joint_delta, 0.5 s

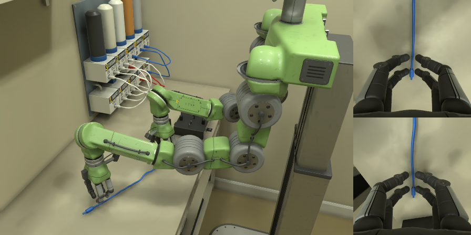R joints -32 -13 72 53 118 154 166, 422 32 868, -6 2 -100, 95 -31 -7, 11, tips 19 -14 147, 18 14 147, -18 13 146, -18 -14 146. L joints 15 5 65 39 128 138 84, 551 319 866, 0 0 -100, -88 48 0, 11, tips 18 14 146, 18 -13 146, -18 -13 146, -18 14 147. Torso joints 668. Base. Camera 62 1002 1691, 25 -81 -54, -95 -31 1

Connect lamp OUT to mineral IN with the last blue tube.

R512494437549538453516501i500501500r500500501 L504509443520539442516499i500500500m500500500r500500500 B500500500
